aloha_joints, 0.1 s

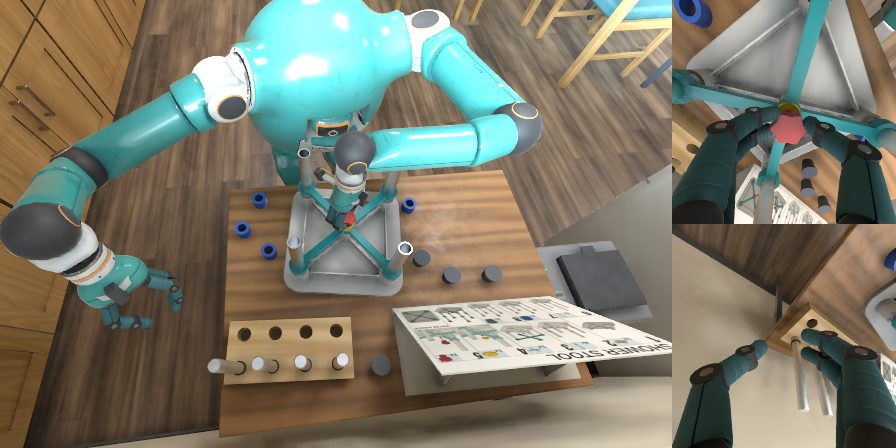R joints 28 81 37 106 87 -105 -92, 458 -479 207, 30 11 -95, -35 94 0, 36, tips 0 -27 145, 12 27 147, -12 27 147. L joints 125 31 -75 109 -84 89 -133, 370 -71 138, 0 -1 -100, -51 86 -1, 27, tips 0 30 145, 12 -11 145, -12 -18 146. Torso joints 314. Base. Camera 669 -243 787, -40 20 -89, 38 92 4
[2.190, 0.547, -1.303, 1.911, -1.469, 1.557, -2.327, 0.21, 0.000, 0.030, 0.145, 0.012, -0.011, 0.145, -0.012, -0.018, 0.146, 0.481, 1.407, 0.650, 1.854, 1.516, -1.831, -1.600, 0.29, 0.000, -0.027, 0.145, 0.012, 0.027, 0.147, -0.012, 0.027, 0.147, 0.314, 0.000, 0.000, 0.000]

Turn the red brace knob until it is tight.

[2.190, 0.549, -1.304, 1.910, -1.471, 1.558, -2.337, 0.10, 0.000, 0.021, 0.143, 0.012, -0.007, 0.144, -0.012, -0.010, 0.143, 0.524, 1.456, 0.591, 1.829, 1.544, -1.799, -1.593, 0.25, 0.000, -0.023, 0.145, 0.012, 0.023, 0.146, -0.012, 0.023, 0.146, 0.313, 0.000, 0.000, 0.000]
